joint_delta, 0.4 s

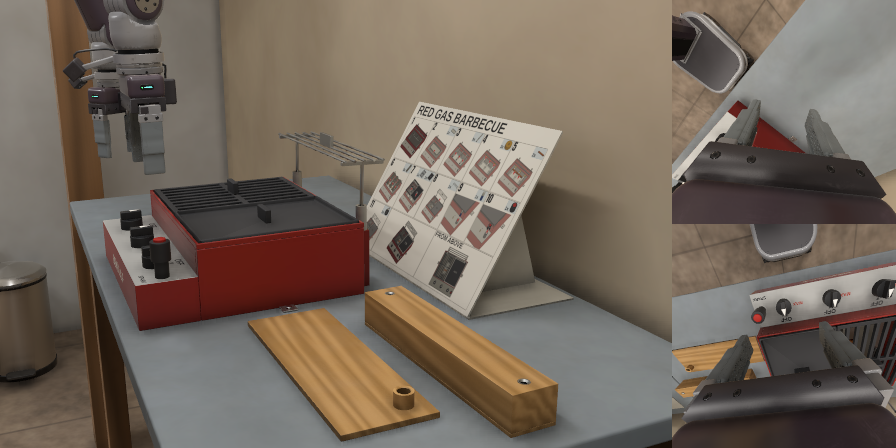R joints -22 20 34 103 0 22 22, 381 -61 233, 1 0 -100, 0 100 0, 94. L joints 30 29 44 81 0 26 -85, 396 379 178, -1 -1 -100, 82 57 -1, 64. Torso joints 855. Base. Camera 203 -1186 439, 37 89 -27, 92 -39 -2

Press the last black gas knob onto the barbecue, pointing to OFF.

done
